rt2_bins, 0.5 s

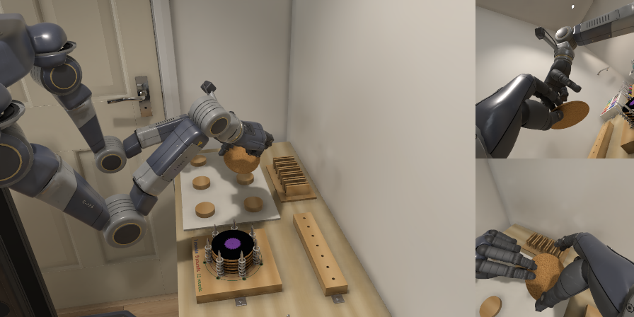R 543 62 209, -8 54 -84, 98 18 2, 96, tips 15 -12 123, 24 106 124, 6 107 125, -10 40 66, -21 39 60. L 520 106 198, 43 -81 -39, 0 44 -90, 1, tips 16 -39 125, 24 -55 125, 7 -54 126, -10 -43 56, -22 -42 51. Base. Camera 402 -830 704, 12 86 -50, 99 -15 -3

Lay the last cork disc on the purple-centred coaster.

0 126 136 118 126 130 132 0 128 128 128 128 128 128 128 128 128 128 128 128 128 128 128 128 128 128 128 128 128 255 128 128 128 128 128 128 128 128 128 128 128 128 128 128 128 128 128 128
